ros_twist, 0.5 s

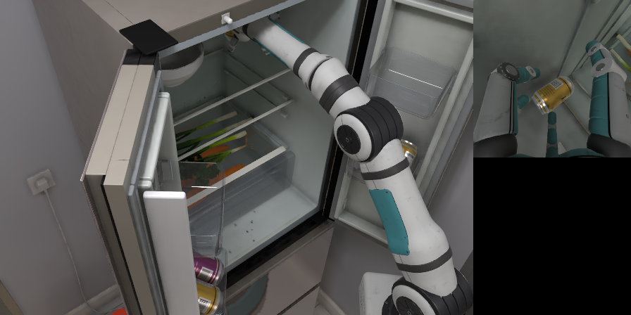R 492 -683 1535, -1 -82 -57, 95 16 -25, 114, tips 0 -45 146, 86 -28 147, 53 73 147, -36 50 147, -51 -17 147. Camera 379 503 2224, 9 -69 -72, -99 -13 0

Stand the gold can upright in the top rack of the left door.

twist: {linear: {x: 0.089, y: -0.086, z: 0.000}, angular: {x: -0.11, y: -0.02, z: 0.34}}
gripper: {position: 0.114}
thumb: {thumb_x: 0.000, thumb_y: 0.000, thumb_z: 0.000}
index: {index_x: 0.000, index_y: 0.000, index_z: 0.000}
middle: {middle_x: 0.000, middle_y: 0.000, middle_z: 0.000}
ring: {ring_x: 0.000, ring_y: 0.000, ring_z: 0.000}
little: {little_x: 0.000, little_y: 0.000, little_z: 0.000}
